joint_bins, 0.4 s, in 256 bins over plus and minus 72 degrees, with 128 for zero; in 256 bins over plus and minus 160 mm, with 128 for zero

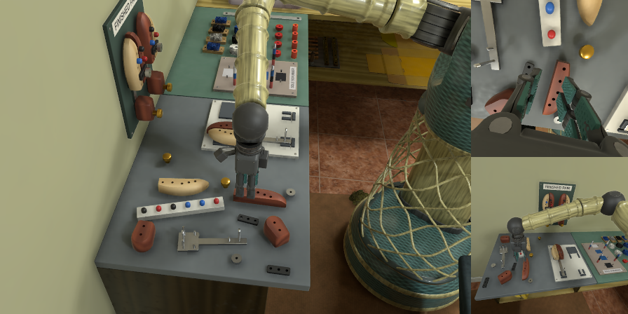R joints 112 54 57 99 -79 -75 99, 764 -363 87, -2 -1 -100, -86 -51 2, 38. Torso joints 590. Base. Camera 1351 99 953, -53 -46 -71, -66 75 2

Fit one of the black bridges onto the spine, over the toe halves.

124 120 128 122 130 132 131 86 128 128 128 128
